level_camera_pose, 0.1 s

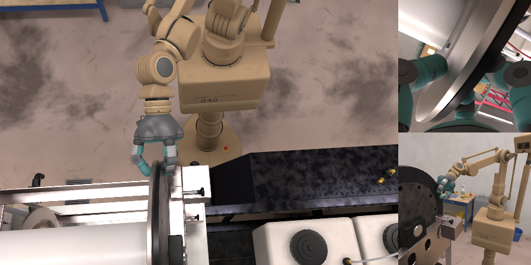R -66 693 202, 6 46 -89, 100 0 7, 28, tips 0 -30 119, 19 11 116, -19 11 116. Camera 2374, 2 92 38, 100 -3 0
R483673300506546411600500507028t500500500i500500500m500500500

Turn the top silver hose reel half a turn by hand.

R484662294505555416600501507013t500518489i491492491m509492491
